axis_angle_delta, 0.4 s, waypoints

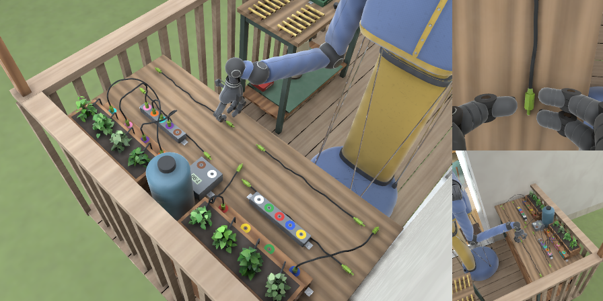R 573 -450 867, 13 -2 -99, -99 0 -13, 25, tips 0 -24 159, 15 22 160, -15 23 160. Base. Camera 1377 342 2195, -41 -41 -81, -70 71 0

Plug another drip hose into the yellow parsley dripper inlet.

position: 0.1 0.3 -4.9; rotation: 0.31 0.95 0.00 7.9; gripper: 2.5; index: 0.0 0.0 0.0; middle: 0.0 0.0 0.0
base: 0.0 0.0 0.0
